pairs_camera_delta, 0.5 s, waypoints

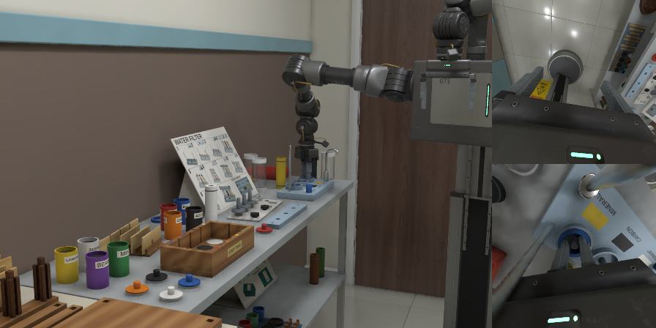R 252 51 2507, 0 99 17, 48 15 -86, 20. L 542 -159 1620, 0 99 17, -89 -7 44, 110. Base. Camera 528, 0 -99 -17

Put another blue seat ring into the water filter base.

R: position x=+0 y=+8 z=+1 grip=+3 | L: position x=+0 y=+0 z=+0 | base forward=+0 left=+0 turn_left=+0.0
